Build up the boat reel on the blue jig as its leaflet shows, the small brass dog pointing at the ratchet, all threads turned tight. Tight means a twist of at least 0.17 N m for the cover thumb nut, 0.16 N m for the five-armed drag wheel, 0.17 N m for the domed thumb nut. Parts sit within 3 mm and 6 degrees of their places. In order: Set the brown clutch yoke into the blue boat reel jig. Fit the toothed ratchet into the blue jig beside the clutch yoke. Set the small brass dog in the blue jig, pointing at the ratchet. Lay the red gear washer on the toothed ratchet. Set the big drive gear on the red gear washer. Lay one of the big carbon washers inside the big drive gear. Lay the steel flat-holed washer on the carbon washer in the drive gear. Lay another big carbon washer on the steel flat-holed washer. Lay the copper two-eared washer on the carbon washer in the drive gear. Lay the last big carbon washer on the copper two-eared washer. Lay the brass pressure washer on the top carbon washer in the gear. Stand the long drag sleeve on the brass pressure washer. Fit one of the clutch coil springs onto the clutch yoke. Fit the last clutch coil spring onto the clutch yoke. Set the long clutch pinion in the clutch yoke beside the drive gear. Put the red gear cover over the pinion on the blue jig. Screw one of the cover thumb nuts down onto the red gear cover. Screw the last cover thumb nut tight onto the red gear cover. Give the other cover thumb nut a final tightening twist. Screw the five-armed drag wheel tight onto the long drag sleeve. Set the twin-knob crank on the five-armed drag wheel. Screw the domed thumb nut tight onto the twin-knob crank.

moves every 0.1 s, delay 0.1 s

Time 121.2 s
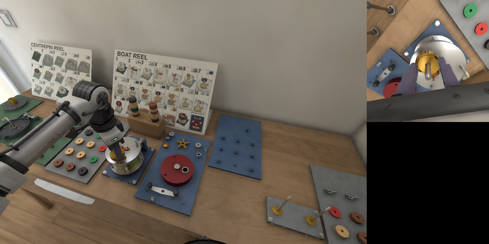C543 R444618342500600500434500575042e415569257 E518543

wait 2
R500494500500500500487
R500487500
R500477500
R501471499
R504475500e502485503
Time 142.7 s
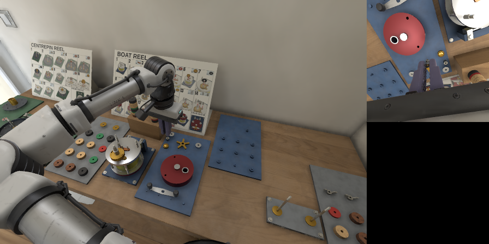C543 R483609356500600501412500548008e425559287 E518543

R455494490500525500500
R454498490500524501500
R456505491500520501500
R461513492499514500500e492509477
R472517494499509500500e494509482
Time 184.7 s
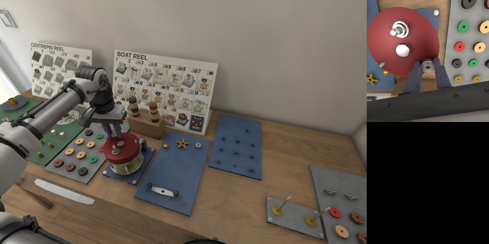C543 R438616360500600500402500520023e419562271 E518543

R499500499500556500500e499506500
R499500500500557500500
R499500500500557500500e500503501
R499500500500556500500
R499500500500556500500e500503501
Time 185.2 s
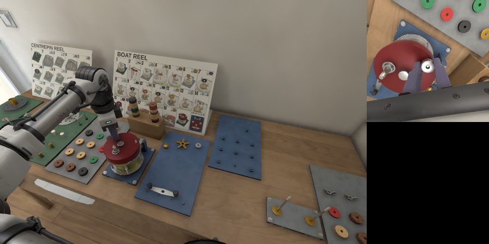C543 R438617360500600500469500595023e419565272 E518543

R499500500500556500500
R499500500500556500500e500503501
R499500500500556500500
R499500500501556500500e500502501
R499500500501556500500
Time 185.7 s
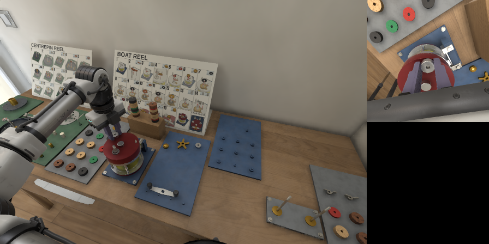C543 R439617360500600500567500574023e418568272 E518543

R499500500501553500500e500501501
R500500501501533500500
R500500501501512500500
hold
R499500500500500500500
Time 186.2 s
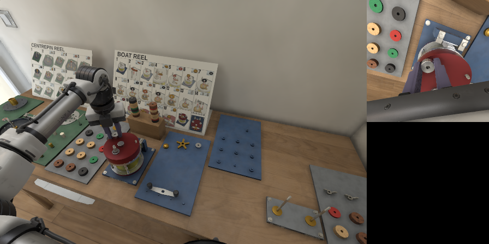C543 R439617360500600500598500522023e418569272 E518543

hold
R500500500500499500510
R500500501500499500508
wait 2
R500500500
hold
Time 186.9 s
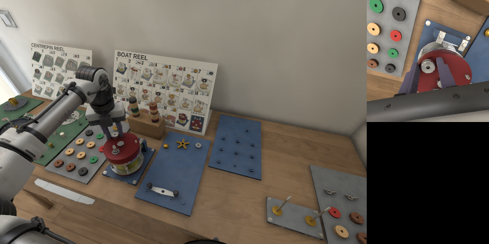C543 R438617360500600500597500523031e419569273 E518543

R500499500500496500500
R500500500500477500500
R500500500500456500500e500497499
R500500499500445500500
R500500499500443500500e500496499
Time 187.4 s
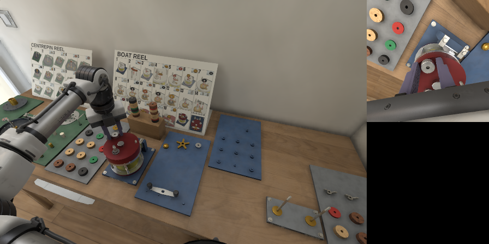C543 R439617360500600500584500554031e419568272 E518543

R500500500500443500500
R500500500500444500500e500496499
R500500500500444500500
R500500500500443500500e501493501
R500500500500443500500
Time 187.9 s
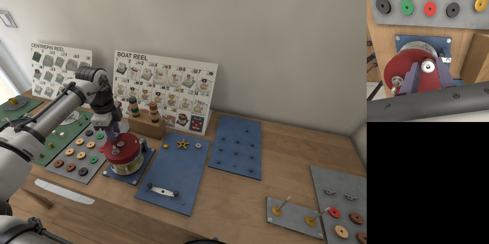C543 R438617360500600500495500600031e418567272 E518543

R500500500500443500500e501494501
R500500500500444500500
R500500500500444500500e501493500
R500500500500443499500
R500500500500443499500e501493500
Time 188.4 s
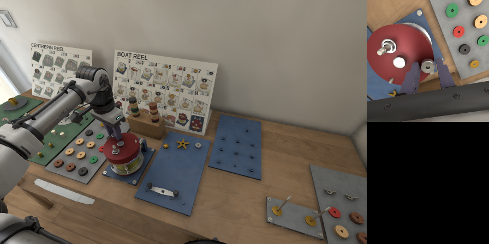C543 R438617360499600500410499544031e419563272 E518543

R500500500500443500500
R500500500500443500500e501492499
R500500500500444500500
R500500500500444500500e502491501
R500500500500443499500
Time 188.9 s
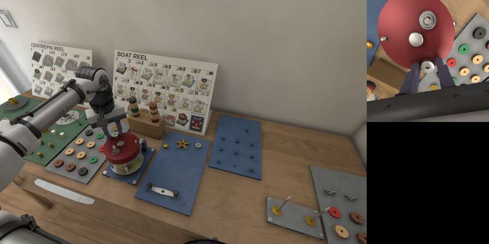C543 R438617360499600500418500443031e419560271 E518543

R500500500500443499500e502491500
R500500500500443500500
R500499500500444500500e502490500
R500500500500444500500
R500500500500447500500e503489501
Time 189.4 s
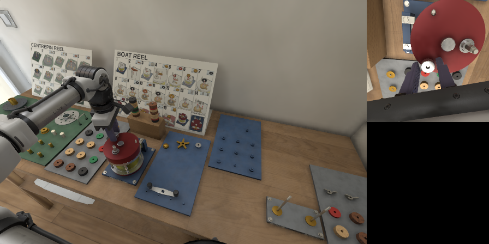C543 R438617360500600500509500400031e420555271 E518543

R501500500500467500500
R500500500500488500500
hold
hold
R500500500500500500469
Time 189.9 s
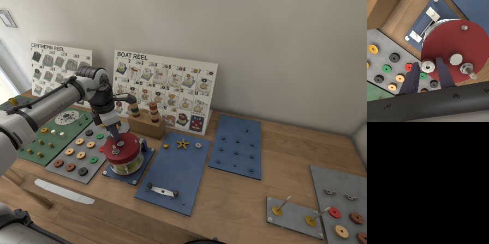C543 R438617360500600500557500418031e421552271 E518543

hold
hold
hold
hold
hold
R500500500500504500500
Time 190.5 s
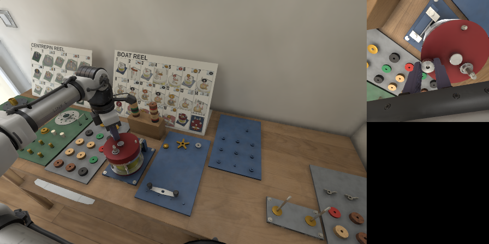C543 R438617360500600500557500418023e421552271 E518543

R500500500500524500500
R500500500500545500500e498508500
R500500500500554500500
R500500500500556500500e498509500
R500500500500556500500
